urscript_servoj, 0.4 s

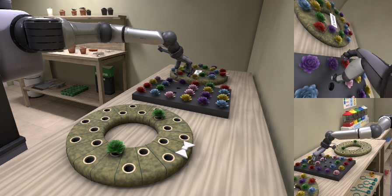R joints 90 -4 -86 82 114 -56 -42, 519 -508 939, 0 0 -100, 72 -69 0, 59, tips 13 3 104, 20 75 106, 5 75 105, -8 34 55. Torso joints 769. Base. Camera -339 -690 1177, 84 37 -39, 40 -91 1
servoj([1.5684, -0.0652, -1.4923, 1.4273, 1.9837, -0.9769, -0.7386])
rq_move(68)
set_thumb([0.013, 0.003, 0.104])
set_index([0.020, 0.075, 0.106])
set_middle([0.005, 0.075, 0.105])
set_ring([-0.008, 0.034, 0.055])
set_torso([0.769])
set_base([0.000, 0.000, 0.0000])

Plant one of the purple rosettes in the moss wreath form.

servoj([1.5577, -0.0444, -1.4821, 1.3511, 1.9648, -0.9470, -0.6925])
set_thumb([0.013, 0.004, 0.104])
set_middle([0.005, 0.076, 0.106])
set_base([0.000, 0.000, -0.0001])
